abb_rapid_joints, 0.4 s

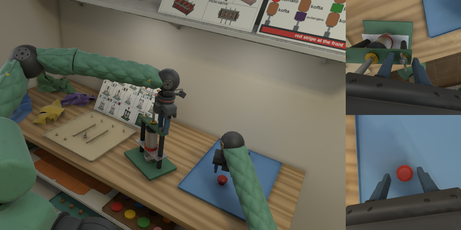R joints -4 77 31 121 80 -102 -150, 577 -626 70, 34 -4 -94, -13 -99 0, 60. L joints 130 -6 -99 82 -49 84 27, 590 -345 230, 0 0 -100, -82 -57 0, 41. Torso joints 383. Base. Camera -399 -463 843, 87 7 -48, 14 -98 11
T_ROB_R: MoveAbsJ [-3.9,76.7,30.8,120.5,79.8,-102.2,-149.7], vmax, fine, tool0;
T_ROB_R: g_MoveTo 59.9;
T_ROB_L: MoveAbsJ [129.5,-5.6,-99.3,82.0,-49.4,84.1,27.2], vmax, fine, tool0;
T_ROB_L: g_MoveTo 40.9;
Set_torso [383.2];
Set_base [0.0,0.0,0.0];

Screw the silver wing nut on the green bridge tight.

T_ROB_L: MoveAbsJ [129.6,-5.6,-99.2,81.9,-49.4,84.3,27.1], vmax, fine, tool0;
T_ROB_L: g_MoveTo 8.9;
Set_base [0.0,0.1,0.0];
